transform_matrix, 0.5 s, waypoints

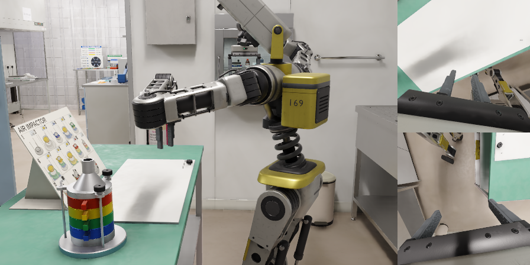R 330 -330 372, 0 0 -100, 79 61 0, 110. L 336 235 165, -1 1 -100, -20 -98 0, 37. Base. Camera -503 1298 496, 54 -82 -21, -84 -55 -1
right matrix: -0.610 0.792 0.001 0.330 0.792 0.610 -0.002 -0.330 -0.002 0.000 -1.000 0.372; gripper: 0.110
left matrix: 0.981 -0.196 -0.010 0.336 -0.196 -0.981 0.006 0.235 -0.011 -0.004 -1.000 0.165; gripper: 0.037
base: 0.000 0.000 0.000

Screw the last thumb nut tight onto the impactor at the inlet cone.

right matrix: -0.610 0.792 0.001 0.330 0.792 0.610 -0.001 -0.330 -0.001 0.000 -1.000 0.372
left matrix: 0.920 0.391 -0.008 0.373 0.391 -0.920 0.004 0.121 -0.006 -0.007 -1.000 0.126
